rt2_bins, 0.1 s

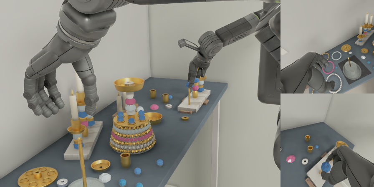R 380 -428 114, 25 10 -96, 36 -93 0, 17, tips 14 25 124, 15 68 125, 6 45 63, -10 43 56, -22 42 51. L 327 434 337, 0 -20 -98, -100 0 0, 47, tips 15 -16 124, 21 -78 126, 4 -78 125, -12 -78 122, -27 -80 109. Base. Camera 13 841 518, 40 -86 -32, -91 -41 -5

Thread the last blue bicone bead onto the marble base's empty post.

0 128 128 127 128 128 128 251 128 128 128 128 128 128 128 128 128 128 128 128 128 128 128 128 128 128 128 128 128 128 128 128 128 128 128 128 128 128 128 128 128 128 128 128 128 128 128 128
